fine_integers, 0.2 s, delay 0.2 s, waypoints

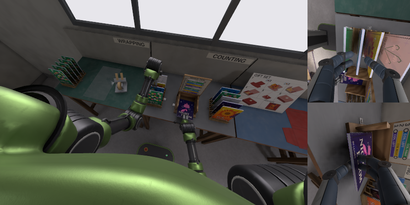R 464 -161 846, 86 -2 -52, 52 -1 86, 1, tips 0 -14 146, 12 5 144, -12 5 144. L 595 132 1037, -12 -1 -99, 99 4 -12, 25, tips 0 22 146, 12 -21 147, -12 -20 146. Base. Camera 95 16 1693, 45 12 -88, 25 -97 0
46392,-16130,84644,16108,15754,8892,147,0,-1372,14625,1151,490,14436,-1152,480,14415,59550,13220,103687,-21212,-21981,1364,2528,0,2192,14572,1151,-2059,14704,-1152,-2033,14647,0,0,0

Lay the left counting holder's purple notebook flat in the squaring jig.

47019,-16117,83043,16170,15815,8863,376,0,-1597,14612,1152,689,14440,-1151,679,14420,59652,13188,103759,-21209,-21979,1359,2513,0,2245,14566,1151,-2069,14699,-1151,-2129,14638,4,-15,-1
